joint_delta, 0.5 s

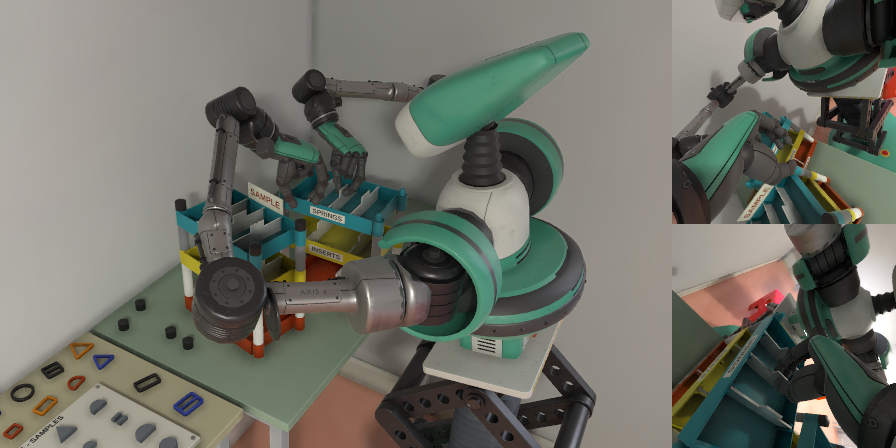R joints 102 47 -81 101 139 -109 -121, 370 -127 257, -5 32 -95, -100 -2 5, 3, tips 14 37 124, 24 55 126, 6 55 126, -11 43 56, -22 42 51. L joints 102 49 -63 108 139 -94 -55, 342 91 349, -3 -9 -100, 61 79 -9, 24, tips 15 -28 124, 24 -66 125, 6 -66 125, -10 -40 66, -21 -40 59. Torso joints 221. Base. Camera -197 1023 978, 38 -75 -53, -88 -47 3

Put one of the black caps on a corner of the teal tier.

R534527507502535506547513t501494500i500508500m500507500r500498508l501498505 L500499500501499501500500t500500500i500500500m500500500r500500500l500500500 B500500500
